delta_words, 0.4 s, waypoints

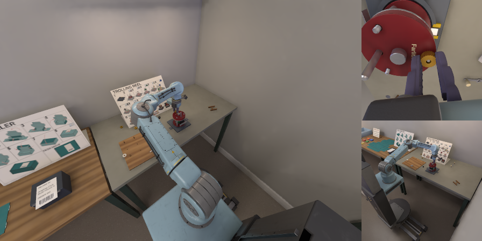R -30 598 715, 0 100 0, -83 0 55, 18. Base. Camera 1512, 0 70 71, 100 0 0

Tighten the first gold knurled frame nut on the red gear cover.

R left 1 down 1 near 3 cw 16 close 8 B500500500
